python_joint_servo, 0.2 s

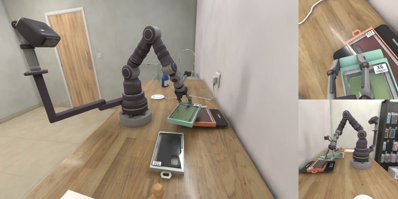R joints -21 34 0 126 -38 14 97, 148 211 995, -19 57 -80, 91 41 8, 40. Camera 573 -304 1260, -77 53 -35, 59 81 -7
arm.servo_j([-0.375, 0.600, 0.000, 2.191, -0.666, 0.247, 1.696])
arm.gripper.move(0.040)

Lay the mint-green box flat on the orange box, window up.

arm.servo_j([-0.500, 0.717, 0.087, 1.953, -0.627, 0.351, 1.764])
arm.gripper.move(0.029)
